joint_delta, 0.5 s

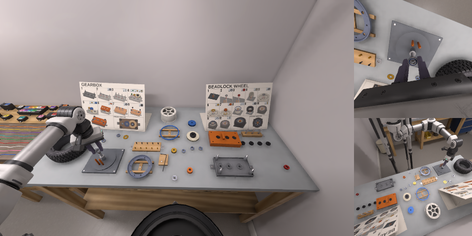R joints -95 93 91 96 87 89 149, 606 389 100, 0 1 -100, -49 87 0, 23. Torso joints 687. Base. Head 0 42. Camera 254 0 625, 74 0 -67, 0 -100 0

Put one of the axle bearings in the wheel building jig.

R502477527499525476498494 B500500500
